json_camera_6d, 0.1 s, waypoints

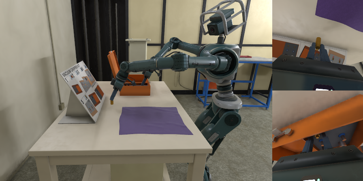R 55 -54 1424, -42 84 33, -13 31 -94, 30. L -145 43 1054, -43 86 27, 5 32 -95, 16. Base. Camera 441, 1 -95 -31
{"right": {"position": [0.055, -0.054, 1.424], "rotation": [0.897, 0.441, 0.024, -0.125, 0.306, -0.944], "gripper": 0.030}, "left": {"position": [-0.145, 0.043, 1.054], "rotation": [0.900, 0.398, 0.176, 0.045, 0.317, -0.947], "gripper": 0.016}, "base": [0.000, 0.000, 0.000]}

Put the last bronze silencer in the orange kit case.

{"right": {"position": [0.066, -0.100, 1.419], "rotation": [0.898, 0.440, 0.023, -0.126, 0.306, -0.944], "gripper": 0.030}, "left": {"position": [-0.118, -0.021, 1.078], "rotation": [0.900, 0.398, 0.176, 0.046, 0.316, -0.948], "gripper": 0.000}, "base": [0.000, 0.000, 0.000]}
